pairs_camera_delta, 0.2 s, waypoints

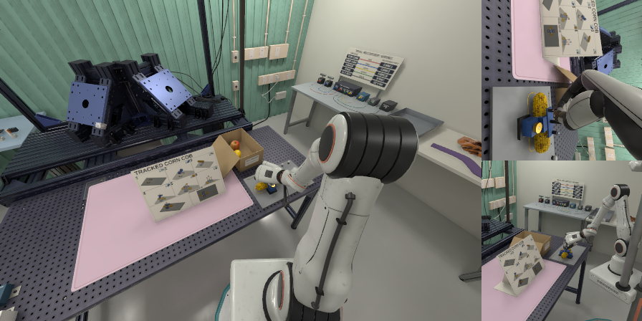R 141 105 922, 16 17 97, -94 -27 20, 0, tips 23 52 176, 23 83 178, 9 64 88, -14 61 79, -31 60 72. Base. Camera 848, 0 -71 -70

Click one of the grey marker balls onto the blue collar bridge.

position x=+0 y=+0 z=+0 rotation rx=-0.1 ry=+0.0 rz=+0.0 thumb thumb_x=+3 thumb_y=+22 thumb_z=-8 index index_x=+4 index_y=-23 index_z=-9 middle middle_x=+0 middle_y=+0 middle_z=+0 ring ring_x=+0 ring_y=+0 ring_z=+0 little little_x=+1 little_y=+0 little_z=+0 | base forward=+0 left=+0 turn_left=+0.0
